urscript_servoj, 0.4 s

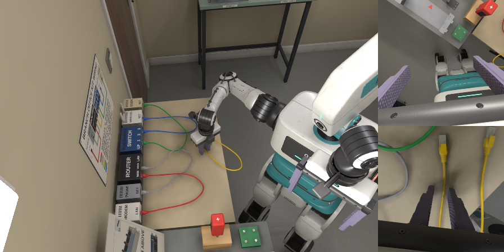R joints -50 55 51 144 71 -108 125, 200 -418 915, -2 -6 -100, -98 21 1, 28. L joints 163 7 -130 62 -19 111 -139, 361 90 1378, 0 0 -100, 0 -100 0, 128. Torso joints 394. Base. Camera 764 76 2075, -42 -44 -79, -69 73 -4
servoj([-0.8669, 0.9521, 0.8904, 2.5064, 1.2324, -1.8764, 2.1816]) # right
rq_move(199) # right
servoj([2.8508, 0.1270, -2.2714, 1.0894, -0.3237, 1.9371, -2.4249]) # left
rq_move(0) # left
set_torso([0.394])
set_base([0.000, 0.000, 0.0000])

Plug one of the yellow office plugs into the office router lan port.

servoj([-0.9443, 0.9119, 0.9772, 2.4972, 1.1931, -1.8572, 1.9503]) # right
servoj([2.8502, 0.1246, -2.2710, 1.0815, -0.3235, 1.9426, -2.4260]) # left
set_torso([0.392])
